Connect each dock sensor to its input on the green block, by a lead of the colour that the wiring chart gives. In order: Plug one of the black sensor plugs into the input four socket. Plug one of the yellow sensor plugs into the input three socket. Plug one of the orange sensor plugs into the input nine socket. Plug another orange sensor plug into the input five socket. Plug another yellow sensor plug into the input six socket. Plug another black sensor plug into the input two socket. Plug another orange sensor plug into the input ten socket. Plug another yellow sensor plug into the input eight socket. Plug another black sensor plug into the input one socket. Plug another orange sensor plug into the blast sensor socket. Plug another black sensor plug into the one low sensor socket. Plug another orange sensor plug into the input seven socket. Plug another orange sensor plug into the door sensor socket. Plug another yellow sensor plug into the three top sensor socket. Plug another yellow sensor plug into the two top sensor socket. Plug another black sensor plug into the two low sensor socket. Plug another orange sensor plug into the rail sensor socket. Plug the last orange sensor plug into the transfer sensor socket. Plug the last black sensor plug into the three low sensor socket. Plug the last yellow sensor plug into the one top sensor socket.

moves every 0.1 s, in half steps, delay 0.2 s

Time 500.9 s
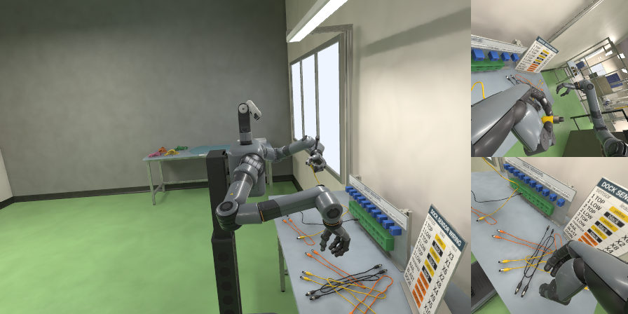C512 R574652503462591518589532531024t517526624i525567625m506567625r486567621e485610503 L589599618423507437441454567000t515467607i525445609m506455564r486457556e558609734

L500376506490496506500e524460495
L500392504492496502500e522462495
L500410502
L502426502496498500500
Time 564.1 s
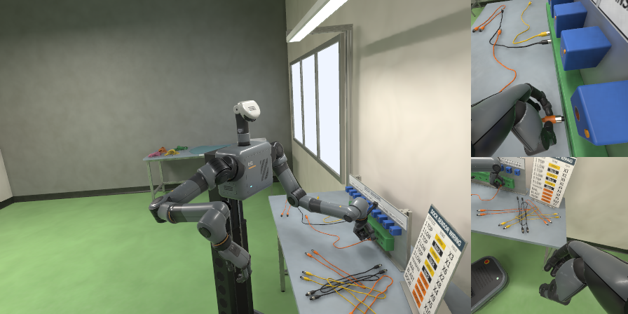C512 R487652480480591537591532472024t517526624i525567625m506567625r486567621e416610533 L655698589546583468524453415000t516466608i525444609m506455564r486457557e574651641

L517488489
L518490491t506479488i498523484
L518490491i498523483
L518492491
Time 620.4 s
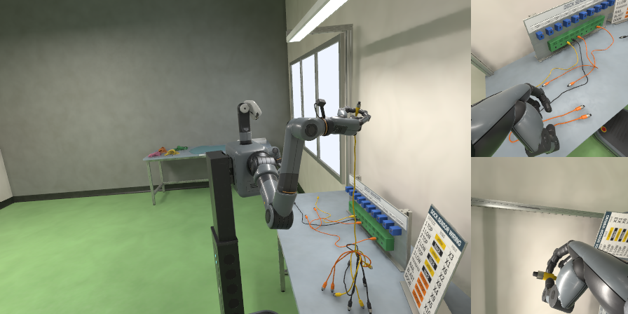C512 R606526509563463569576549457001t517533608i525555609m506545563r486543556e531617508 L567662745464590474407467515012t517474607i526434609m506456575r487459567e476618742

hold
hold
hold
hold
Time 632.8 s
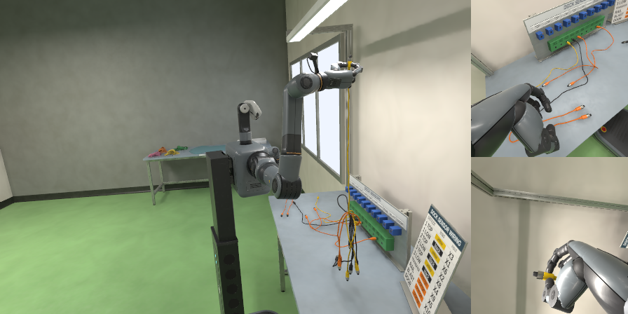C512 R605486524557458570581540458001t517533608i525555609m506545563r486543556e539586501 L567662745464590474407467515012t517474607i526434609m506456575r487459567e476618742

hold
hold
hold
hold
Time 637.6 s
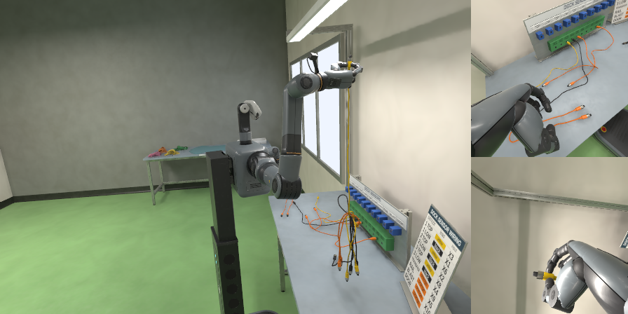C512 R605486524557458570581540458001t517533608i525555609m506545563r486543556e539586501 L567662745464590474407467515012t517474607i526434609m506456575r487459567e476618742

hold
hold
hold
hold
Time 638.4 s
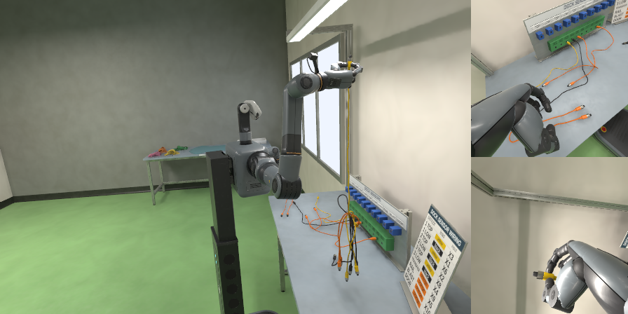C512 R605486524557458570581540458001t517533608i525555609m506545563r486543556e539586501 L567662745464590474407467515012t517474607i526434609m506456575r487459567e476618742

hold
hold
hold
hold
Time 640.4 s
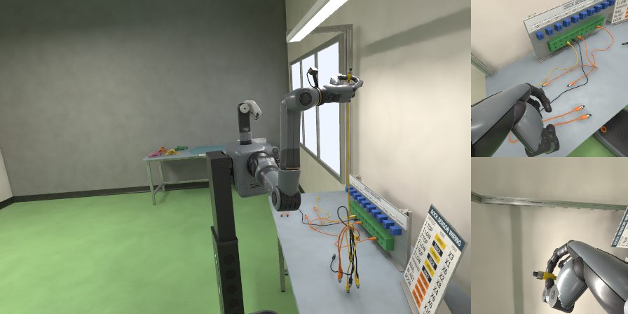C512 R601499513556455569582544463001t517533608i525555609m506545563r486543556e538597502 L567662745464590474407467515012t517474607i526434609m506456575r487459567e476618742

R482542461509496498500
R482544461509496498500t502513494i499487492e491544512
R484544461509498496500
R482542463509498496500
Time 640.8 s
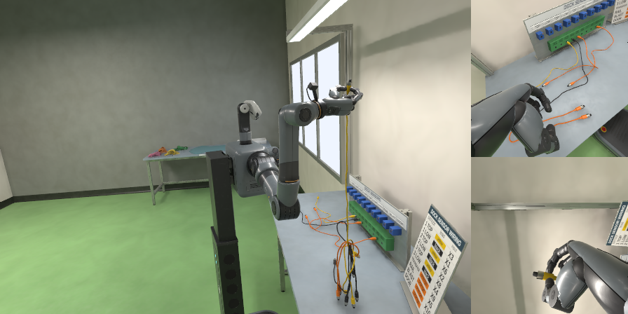C512 R597508505553450568583545468001t517533608i525555609m506545563r486543556e537607504 L567662746464590474407467515012t517474607i526434609m506456575r487459567e476618742

R482542465510496494500
R484544463510496494500
R484544461510496494500
R485546468510496494500
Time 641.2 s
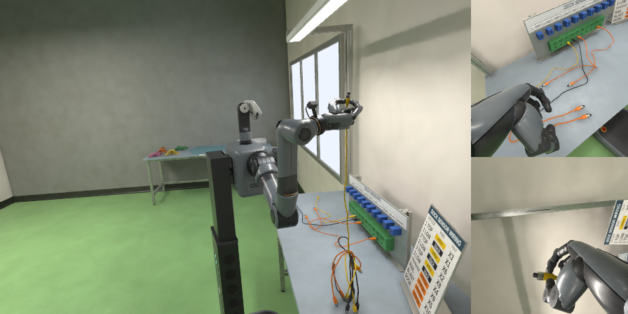C512 R593517497550443565586544474000t516533608i525555609m506545563r486543556e536616508 L567662746464590474407467515012t517474607i526434609m506456575r487459567e476618742

R498552510506488493500
R515560559500480492500
R528562593498474489500
R532560610496472489500
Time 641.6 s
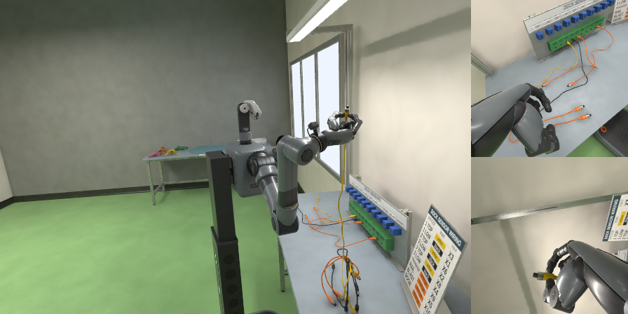C512 R591528495542437565589541482000t516533608i525555609m506545563r486543556e537626513 L567662745464590474407467515012t517474607i526434609m506456575r487459567e476618742

R534554617496470489500
R534548619496470489500
R531542620494472490500
R533538623494472490500
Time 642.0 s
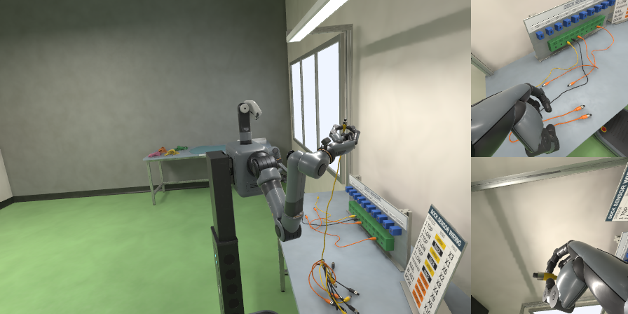C512 R597541519522435572594533501000t516533608i525555609m506545563r486543556e542640527 L567663746464590474407467515012t517474607i526434609m506456575r487459567e476618742

R535540623496472493500
R535544621495472497500
R539550616492474500500
R540558610489474502500
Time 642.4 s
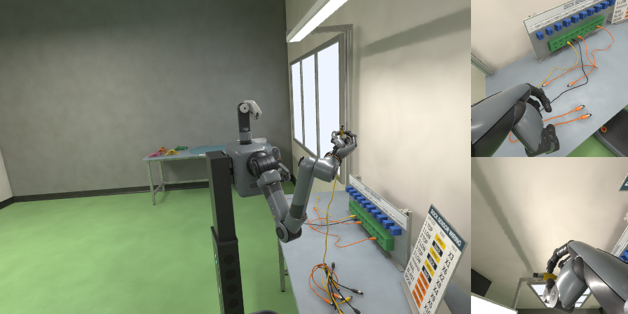C512 R604550546502436577594527520000t516533608i525555609m506545563r486543556e544649542 L567662746464590474407467515012t517474607i526434609m506456575r487459567e476618742

R543566605488478506500e493516539
R546572601487482511500e488514532
R547576597486486517500e483510521
R546582593483490521500
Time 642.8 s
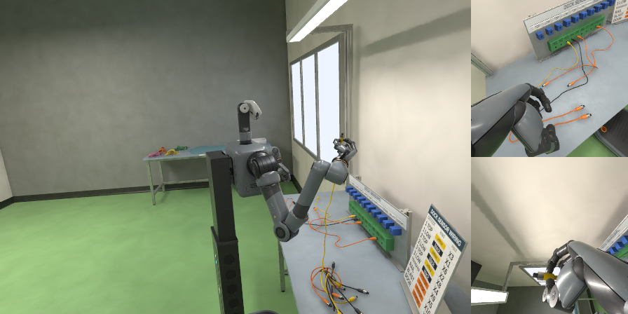C512 R612563570488441580589530535000t516533608i525555609m506545563r486543556e543653552 L567662745464590474407467515012t517474607i526434609m506456575r487459567e476618742

R547584589480496522500
R546588585480502524500
R542592582475508527500
R539596581473514529500e478504497
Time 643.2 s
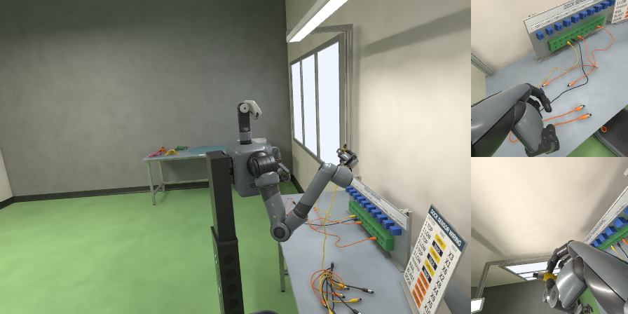C512 R622580591491449585581546537000t516533608i525555609m506545563r486543556e540655556 L567662746464590474407467515012t517474607i526434609m506456575r487459567e476618742

R533598578471516528500e480504499
R526602574468518530500e482502498
R517606568464520533500e482500498
R510612564461520534500
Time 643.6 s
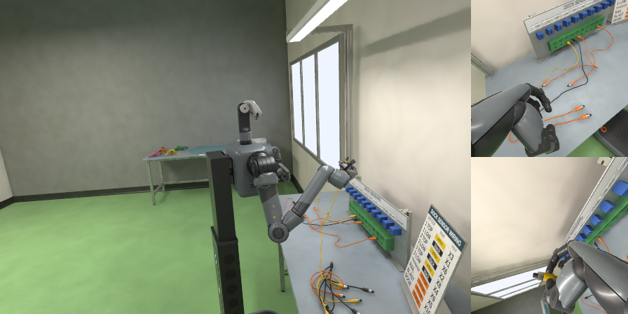C512 R630601609507466594572567519000t516533608i525555609m506545563r486543556e535656556 L567662746464590474407467515012t517474607i526434609m506456575r487459567e476618742

R499616557461520536500
R492618550460518538500
R487618540460520540500
R484618531459522542500
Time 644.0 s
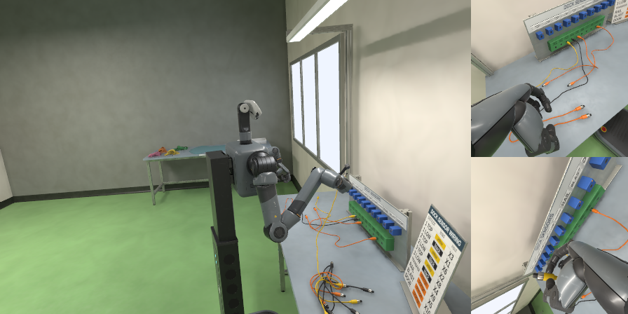C512 R631627622525497597553584489000t516533608i525555609m506545563r486543556e532656556 L567662746464590474407467515012t517474607i526434609m506456575r487459567e476618742

R485616521457524541500
R489614512456526539500
R497610503454528537500e540500524
R507608497453530534500e549496528
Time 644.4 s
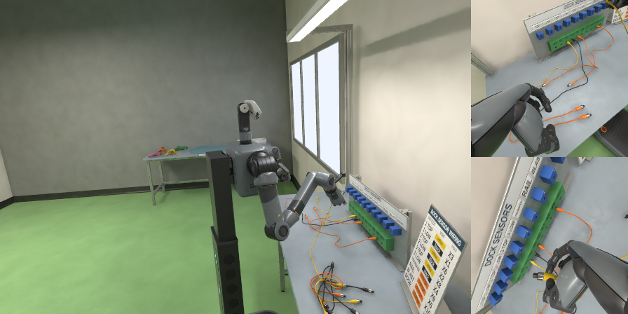C512 R628653628536535586522587455000t515533608i525555609m506545563r486543556e534657560 L567662746464590474407467515012t517474607i526434609m506456575r487459567e476618742

R520606494452530530500e557494538
R532602495453530526500e562488550
R546594494458528523500e572482554
R557580495465526518500e574474554
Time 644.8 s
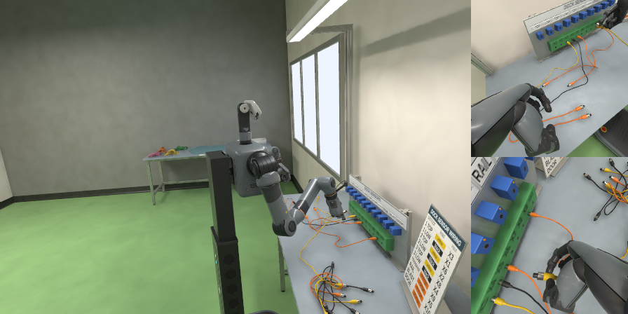C512 R631678626540570559490567426000t515533608i525555609m506545563r486543556e544656566 L567662745464590474407467515012t517474607i526434609m506456575r487459567e476618742

R559558493474518513500
R554538496486510509500
R546522496
R535510498498502500500
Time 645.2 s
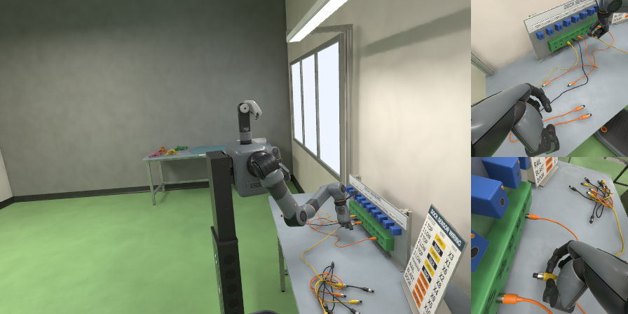C512 R643694624538586533470545416000t515533608i525555609m506545563r486543556e559651577 L567663746464590474407467515012t517474607i526434609m506456575r487459567e476618742

R519502498
R506500501500500500500t503512495i499489493
R500500500t503508497i500492496
Rt503507497i500493496
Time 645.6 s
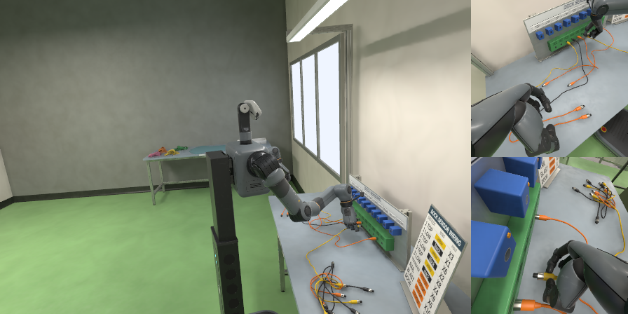C512 R650696623538587531468544416000t515533608i525555610m506545563r486543556e565647581 L567662746464590474407467515012t517474607i526434609m506456575r487459567e476618742

hold
hold
hold
R500500498
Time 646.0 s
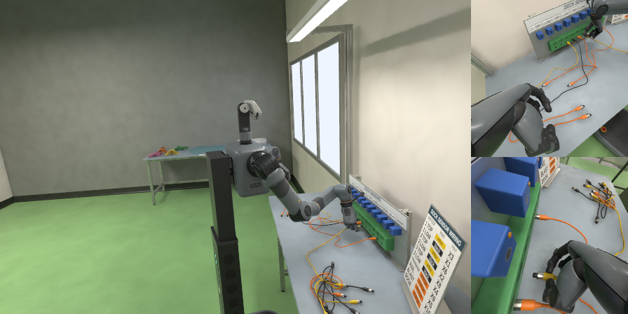C512 R650696624538587531468544416001t516533608i525555610m506545563r486543556e566647581 L567662746464590474407467515012t517474607i526434609m506456575r487459567e476618742

hold
hold
hold
hold
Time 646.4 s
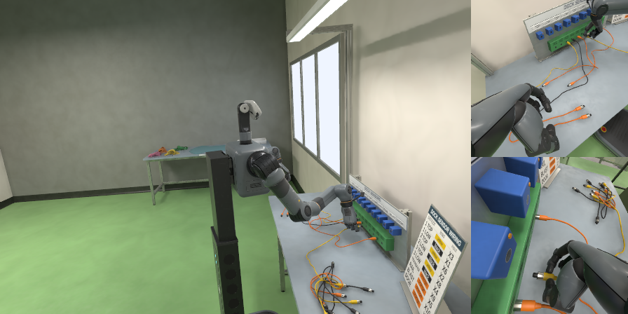C512 R650696623538587531468544416001t516533608i525555610m506545563r486543556e566647581 L567662746464590474407467515012t517474607i526434609m506456575r487459567e476618742

hold
hold
hold
hold
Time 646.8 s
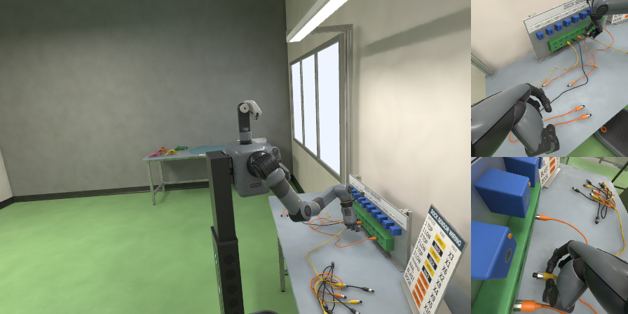C512 R650696623538587531468544416001t516533608i525555610m506545563r486543556e566647581 L567662746464590474407467515012t517474607i526434609m506456575r487459567e476618742

hold
hold
hold
hold
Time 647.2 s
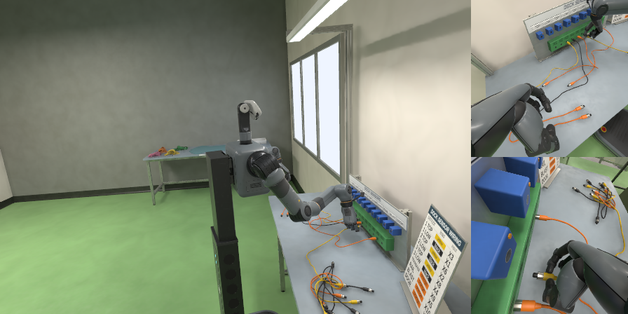C512 R650696623538587531468544416001t516533608i525555610m506545563r486543556e566647581 L567662746464590474407467515012t517474607i526434609m506456575r487459567e476618742

hold
hold
hold
hold
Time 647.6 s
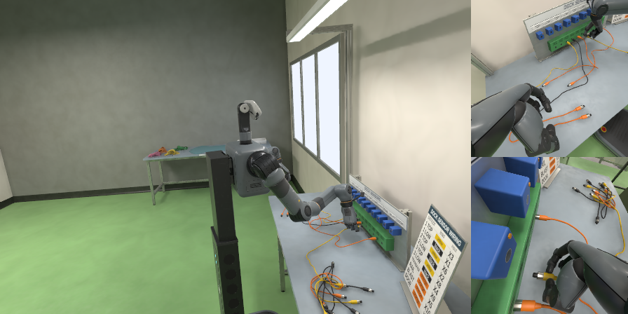C512 R650696623538587531468544416001t516533608i525555610m506545563r486543556e566647581 L567662746464590474407467515012t517474607i526434609m506456575r487459567e476618742

hold
hold
hold
hold
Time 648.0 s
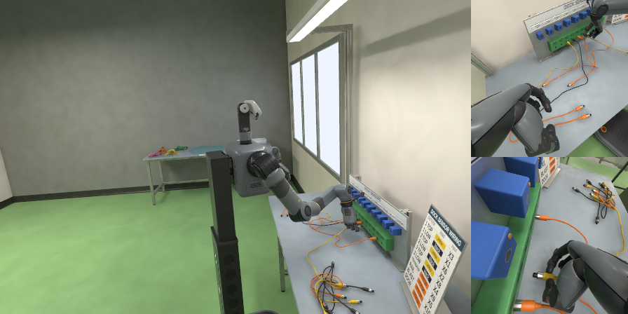C512 R650696623538587531468544416001t516533608i525555610m506545563r486543556e566647581 L567662746464590474407467515012t517474607i526434609m506456575r487459567e476618742

hold
hold
hold
R513500499500498500500
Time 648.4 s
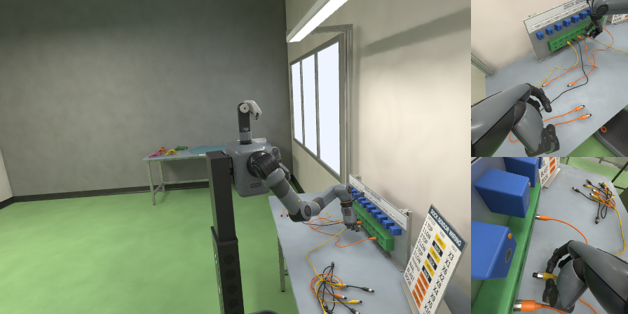C512 R650696623538587531468544416001t516533608i525555610m506545563r486543556e566647581 L567662746464590474407467515012t517474607i526434609m506456575r487459567e476618742

R523500497500494500500
R523498497
R517500498t501507497
R515500499
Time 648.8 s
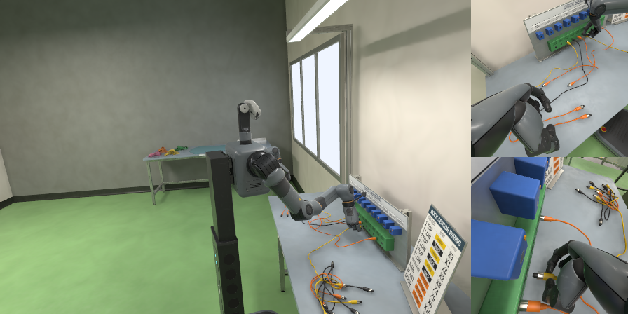C512 R653697623537587532470543415001t516533608i525555610m506545563r486543556e567646582 L567662746464590474407467515012t517474607i526434609m506456575r487459567e476618742

R513498499
R508498500
Rt503508497i500492495
Rt503509497i499491495
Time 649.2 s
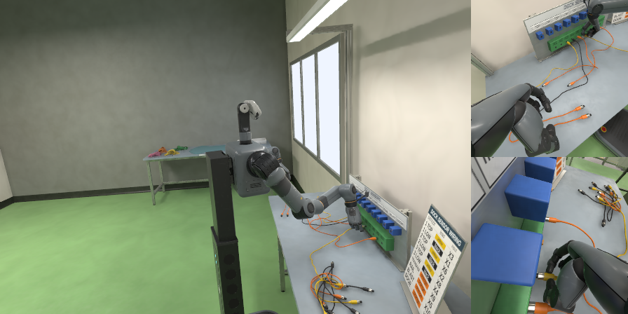C512 R655697623537587532470543415000t515533607i525555610m506545563r486543556e570645582 L567662746464590474407467515012t517474607i526434609m506456575r487459567e476618742

Rt503510496i499489494
Rt504511495i499488493
Rt504512494i499487491
Rt504513494
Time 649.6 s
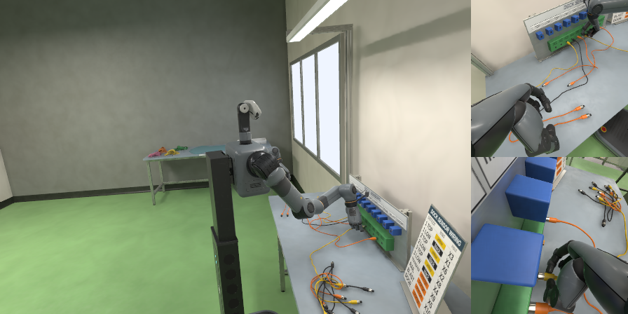C512 R655697623537587532470543415000t515533608i525555610m506545563r486543556e570644583 L567662746464590474407467515012t517474607i526434609m506456575r487459567e476618742

hold
hold
hold
hold
